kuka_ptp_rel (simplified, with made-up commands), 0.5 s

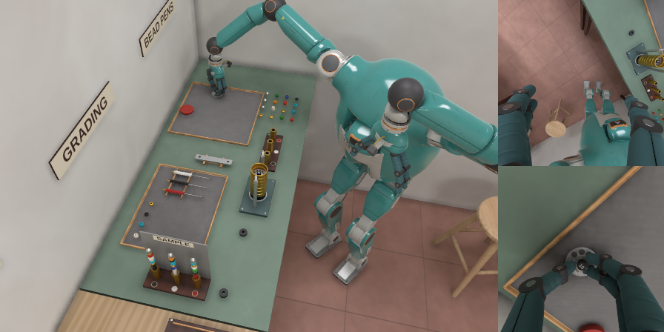R joints 68 117 -103 80 132 -49 -129, 241 -717 23, 1 -1 -100, 1 100 -1, 14, tips 0 -16 146, 12 15 146, -12 15 146. L joints 143 72 -80 87 -56 115 -36, 431 218 444, 0 0 -100, 0 -100 0, 126, tips 0 75 145, 12 -74 147, -12 -74 147. Torso joints 435. Base. Camera 1127 515 1222, -44 -49 -75, -76 65 2

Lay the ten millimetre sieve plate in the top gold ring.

R: PTP_REL {A1 0.01, A2 0.03, A3 0.03, A4 0.05, A5 -0.06, A6 0.00, A7 0.06}
R: GRIP(0.0)
R: SET_thumb({thumb_x 0.0, thumb_y 8.7, thumb_z -2.8})
R: SET_index({index_x 0.0, index_y -5.7, index_z -2.0})
R: SET_middle({middle_x 0.0, middle_y -6.5, middle_z -1.9})
